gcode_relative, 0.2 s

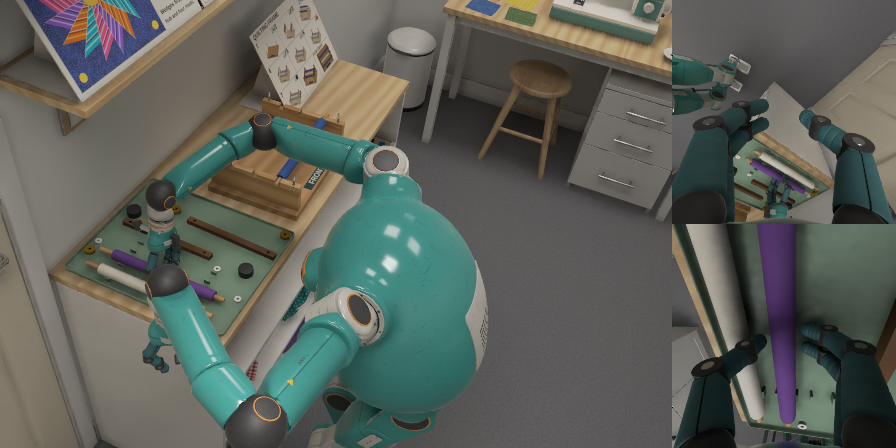R 559 -18 25, 2 14 -99, -17 -98 -14, 38, tips 0 -28 146, 12 27 147, -12 27 147. L 348 340 217, 0 0 -100, 87 50 0, 33, tips 0 26 145, 12 -25 146, -12 -25 146. Base. Camera -52 1061 1403, 12 -70 -70, -96 -25 8

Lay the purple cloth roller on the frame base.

T1 G91 G1 X0.0 Y0.0 Z0.0 A0.0 B0.0 C0.0 S28.2
T1 M100 (thumb) 0.0 2.4 0.0
T1 M100 (index) 0.0 -2.4 0.0
T1 M100 (middle) 0.0 -2.4 0.0
T2 G91 G1 X0.0 Y0.0 Z0.0 A0.0 B0.0 C0.0 S34.1
